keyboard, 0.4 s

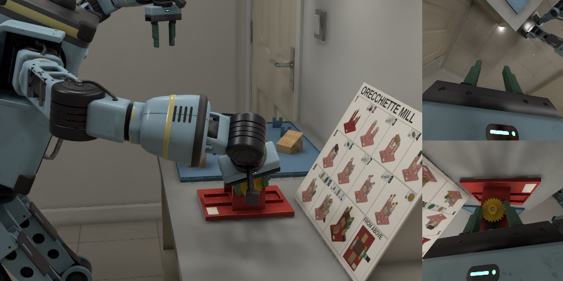R 80 462 1243, 9 69 72, -96 26 -13, 47. L -155 289 2113, 0 100 1, -83 1 -55, 47. Base. Camera 543, 0 28 96, 100 1 0

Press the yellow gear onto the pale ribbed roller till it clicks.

R> s3 z17
